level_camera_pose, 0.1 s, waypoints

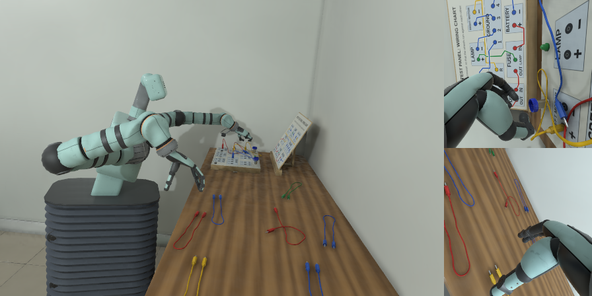R -88 352 938, 2 99 -15, 97 1 24, 81, tips 13 -10 103, 18 89 104, 3 90 105. L 185 434 2052, 36 76 55, -89 10 45, 14, tips 14 -20 91, 14 -58 92, 6 -36 62. Base. Camera 543, 2 23 97, 100 -7 0
R478588485502599485597501524081t500500500i500500500m500500500 L546609763536576555411510545014t500500500i500500500m500500500 B500500500

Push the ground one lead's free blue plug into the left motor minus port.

R478588484 L546608763536575555411510545015
